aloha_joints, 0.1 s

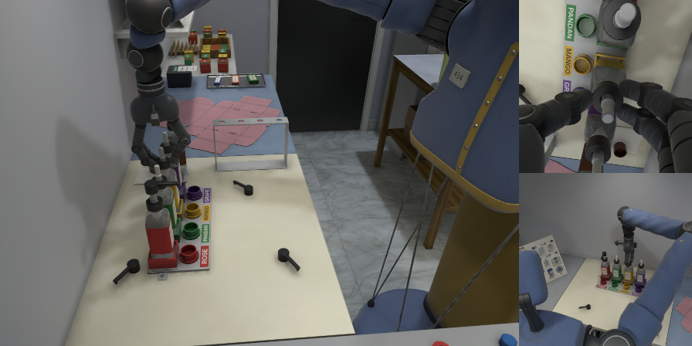R joints 109 30 -112 88 -79 17 151, 856 -198 193, -2 0 -100, 100 -9 -2, 26, tips 0 -25 176, 15 24 178, -15 23 178. Torso joints 688. Base. Camera 848 684 710, -22 -80 -55, -96 26 0
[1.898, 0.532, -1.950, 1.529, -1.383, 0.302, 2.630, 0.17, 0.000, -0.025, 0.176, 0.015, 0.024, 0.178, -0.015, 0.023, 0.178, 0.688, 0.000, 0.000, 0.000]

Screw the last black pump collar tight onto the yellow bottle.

[1.904, 0.529, -1.963, 1.528, -1.374, 0.310, 2.632, 0.07, 0.000, -0.021, 0.175, 0.015, 0.021, 0.177, -0.015, 0.020, 0.177, 0.688, 0.000, 0.000, 0.000]
